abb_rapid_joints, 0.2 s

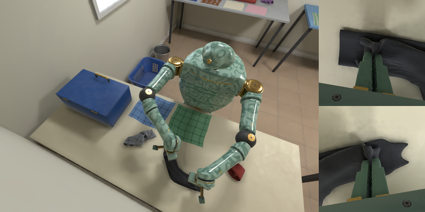R joints 108 14 -105 74 -110 92 -97, 593 -64 39, 0 -1 -100, -78 -63 0, 3. L joints 96 10 -81 45 114 -108 71, 676 132 38, 0 -1 -100, 6 -100 1, 3. Torso joints 203. Base. Camera 858 -20 960, -51 -23 -83, -42 91 1
T_ROB_R: MoveAbsJ [108.0,13.7,-105.5,73.5,-110.3,92.0,-97.5], vmax, fine, tool0;
T_ROB_R: g_MoveTo 3.4;
T_ROB_L: MoveAbsJ [96.1,10.3,-81.4,44.5,113.8,-107.8,71.3], vmax, fine, tool0;
T_ROB_L: g_MoveTo 3.4;
Set_torso [202.9];
Set_base [0.0,0.0,0.0];

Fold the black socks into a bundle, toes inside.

T_ROB_R: MoveAbsJ [106.4,13.8,-105.8,74.9,-111.3,90.3,-95.3], vmax, fine, tool0;
T_ROB_R: g_MoveTo 3.6;
T_ROB_L: MoveAbsJ [94.4,12.1,-81.7,47.7,112.6,-106.2,72.1], vmax, fine, tool0;
T_ROB_L: g_MoveTo 3.8;
Set_base [-0.1,0.0,0.0];
